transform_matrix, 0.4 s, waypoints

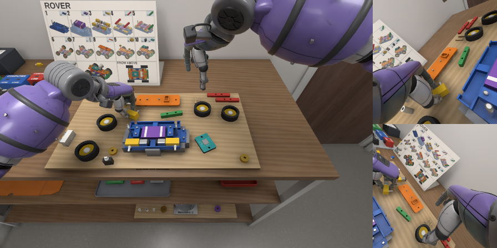R 584 -23 978, 0 0 -100, 91 41 0, 52, tips 15 1 124, 15 92 125, 7 44 75, -10 41 66. L 580 192 840, 3 0 -100, -91 42 -3, 5, tips 17 -33 124, 16 -61 126, 7 -45 62, -10 -43 56. Base. Head 0 50. Camera 179 0 1254, 64 0 -77, 0 -100 0
right matrix: -0.406 0.914 0.002 0.584 0.914 0.406 0.000 -0.023 -0.001 0.002 -1.000 0.978; gripper: 0.052; thumb: 0.015 0.001 0.124; index: 0.015 0.092 0.125; middle: 0.007 0.044 0.075; ring: -0.010 0.041 0.066
left matrix: -0.421 -0.907 0.029 0.580 -0.907 0.421 0.000 0.192 -0.012 -0.026 -1.000 0.840; gripper: 0.005; thumb: 0.017 -0.033 0.124; index: 0.016 -0.061 0.126; middle: 0.007 -0.045 0.062; ring: -0.010 -0.043 0.056
base: 0.000 0.000 0.000
head: 0.001 0.874

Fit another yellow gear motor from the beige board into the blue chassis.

right gripper: 0.051; middle: 0.007 0.044 0.074; ring: -0.010 0.041 0.065
left matrix: -0.420 -0.907 0.017 0.579 -0.907 0.420 0.008 0.192 -0.014 -0.012 -1.000 0.834; gripper: 0.000; thumb: 0.020 -0.061 0.113; index: 0.021 -0.034 0.113
